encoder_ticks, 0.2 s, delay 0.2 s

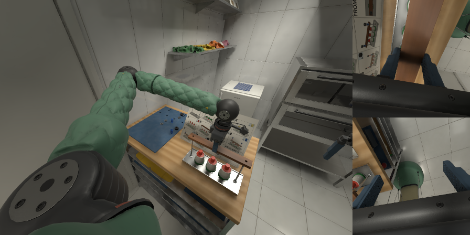R joints 92 53 -81 118 -84 99 -114, 670 -214 1200, 0 0 -100, 0 -100 0, 110. L joints 100 54 -102 134 -89 83 -5, 552 177 1096, 0 0 -100, -100 -9 0, 39. Torso joints 764. Base. Head 42 34. Camera 129 59 1541, 61 55 -57, 67 -74 -1
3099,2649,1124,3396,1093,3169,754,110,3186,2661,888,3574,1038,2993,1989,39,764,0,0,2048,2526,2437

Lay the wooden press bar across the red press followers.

3099,2649,1124,3396,1093,3169,754,110,3172,2660,881,3573,1019,2985,1991,29,764,0,0,2048,2526,2437
